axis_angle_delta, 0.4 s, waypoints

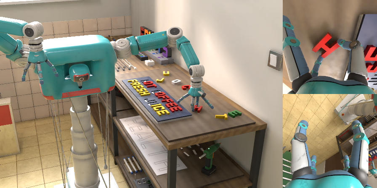R 359 -217 323, 0 0 -100, 0 100 0, 126, tips 0 -73 123, 72 0 123, 0 72 123, -72 0 123. L 376 588 31, 1 0 -100, 70 -71 1, 55, tips 0 34 124, 98 0 106, 0 -35 124, -98 0 106. Base. Camera 1844 -268 844, -86 31 -40, 35 94 -2

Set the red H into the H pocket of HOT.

left position: 0.0 0.0 0.3; gripper: 4.1; thumb: 0.0 -0.9 -0.4; index: 0.0 0.0 0.0; middle: 0.0 1.4 -0.4; ring: 0.0 0.0 0.0
